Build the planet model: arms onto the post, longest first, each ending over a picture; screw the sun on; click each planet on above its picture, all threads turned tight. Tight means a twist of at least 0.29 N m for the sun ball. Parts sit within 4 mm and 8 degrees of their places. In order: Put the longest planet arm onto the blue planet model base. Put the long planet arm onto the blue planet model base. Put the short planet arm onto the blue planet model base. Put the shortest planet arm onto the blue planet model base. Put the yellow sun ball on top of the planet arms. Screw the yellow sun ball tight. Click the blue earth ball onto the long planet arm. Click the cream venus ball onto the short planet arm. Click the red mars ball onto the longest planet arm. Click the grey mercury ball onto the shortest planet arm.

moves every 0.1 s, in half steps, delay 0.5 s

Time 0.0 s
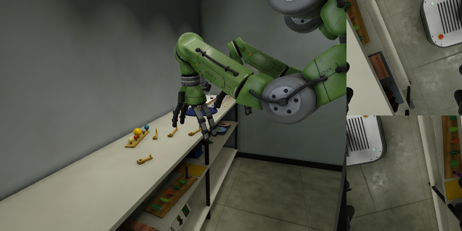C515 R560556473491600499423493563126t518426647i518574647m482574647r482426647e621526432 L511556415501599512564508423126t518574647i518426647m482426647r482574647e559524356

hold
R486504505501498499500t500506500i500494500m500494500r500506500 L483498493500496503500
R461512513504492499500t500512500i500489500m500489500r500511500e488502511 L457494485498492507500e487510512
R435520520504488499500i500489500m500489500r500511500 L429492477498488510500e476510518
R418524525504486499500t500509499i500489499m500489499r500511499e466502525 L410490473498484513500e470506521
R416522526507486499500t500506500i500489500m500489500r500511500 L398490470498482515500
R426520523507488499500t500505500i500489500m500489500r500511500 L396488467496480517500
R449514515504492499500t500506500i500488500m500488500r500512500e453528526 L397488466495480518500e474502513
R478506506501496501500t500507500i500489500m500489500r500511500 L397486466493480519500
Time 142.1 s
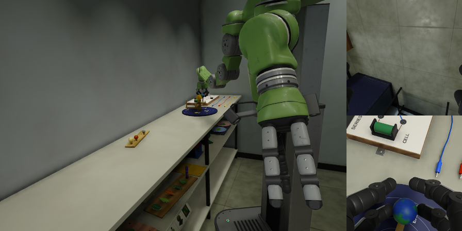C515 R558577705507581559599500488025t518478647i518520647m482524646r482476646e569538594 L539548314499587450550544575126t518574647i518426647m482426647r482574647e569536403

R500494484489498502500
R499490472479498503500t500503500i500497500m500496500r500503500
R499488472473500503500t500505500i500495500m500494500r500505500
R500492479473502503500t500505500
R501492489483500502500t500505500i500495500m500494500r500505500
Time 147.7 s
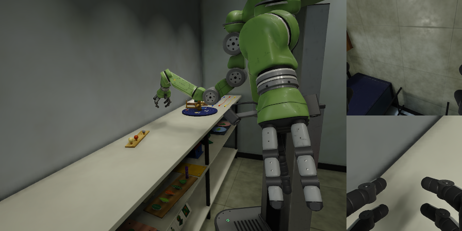C515 R469574606475579556594507533040t519472647i518528646m482528646r482471647e551554546 L539548314499587450550544575126t518574647i518426647m482426647r482574647e569536403

R461512393503490500500
R460512391503490500500
R460512391503488500500
R461512393503488500500
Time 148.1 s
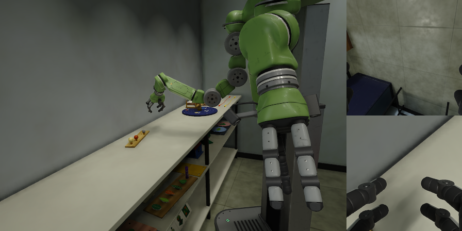C515 R459577584469577556591507541040t519472647i518528646m482528646r482471647e550555539 L539548314499587450550544575126t518574647i518426647m482426647r482574647e569536403

R462512394503490500500
R461510393504490502500
R460510394506490500500
R460510394504490499500
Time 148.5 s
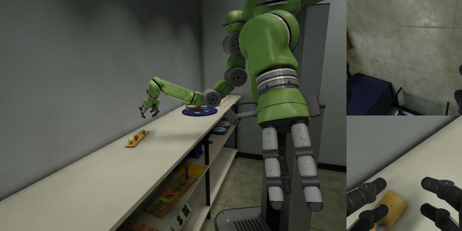C515 R450580562466576556588505547040t519472647i518528646m482528646r482471647e546554532 L539548314499587450550544575126t518574647i518426647m482426647r482574647e569536403

R462510397504490499500
R467510409504490499500
R475508426
R486504457500496500500
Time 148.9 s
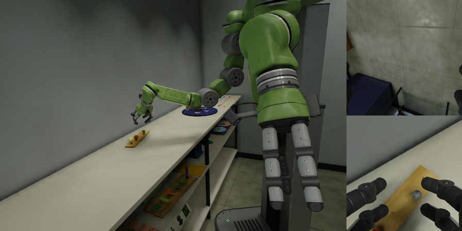C515 R443582542462574556585504553040t519472647i518528646m482528646r482471647e541552526 L539548314499587450550544575126t518574647i518426647m482426647r482574647e569536403

hold
hold
hold
R503498503
